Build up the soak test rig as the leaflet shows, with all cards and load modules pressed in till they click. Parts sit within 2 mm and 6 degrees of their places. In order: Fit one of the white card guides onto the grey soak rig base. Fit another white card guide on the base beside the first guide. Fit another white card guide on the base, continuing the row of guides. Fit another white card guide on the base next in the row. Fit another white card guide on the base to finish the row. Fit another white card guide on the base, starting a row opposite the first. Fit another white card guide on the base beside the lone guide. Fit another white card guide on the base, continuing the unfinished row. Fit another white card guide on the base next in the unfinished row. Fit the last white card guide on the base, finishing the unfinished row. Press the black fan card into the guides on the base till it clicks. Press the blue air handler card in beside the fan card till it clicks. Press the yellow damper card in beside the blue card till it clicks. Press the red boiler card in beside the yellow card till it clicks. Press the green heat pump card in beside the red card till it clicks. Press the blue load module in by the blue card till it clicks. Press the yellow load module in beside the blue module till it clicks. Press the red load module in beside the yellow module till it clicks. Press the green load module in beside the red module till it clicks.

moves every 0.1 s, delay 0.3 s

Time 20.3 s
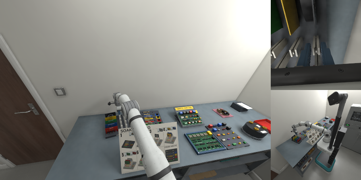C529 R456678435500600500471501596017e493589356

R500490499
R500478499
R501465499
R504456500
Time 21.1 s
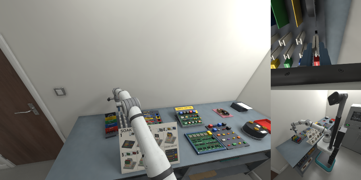C529 R457662435500600500471500596013e494582354

R539493509500504500500
R549498512500505500500
R554500513500506500500
R555500513500506500500
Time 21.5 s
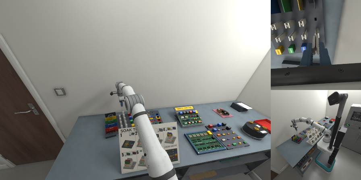C529 R467650438500600500474500597013e499575352

R555503513500506499500
R556506513500506499500
R555511513500506500500
R552516513500506500500
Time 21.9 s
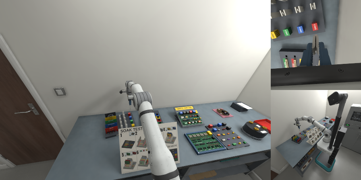C529 R489650443500600500482500598013e510573355

R547524511501505500500
R540531510501504500500
R526528506
R512523503
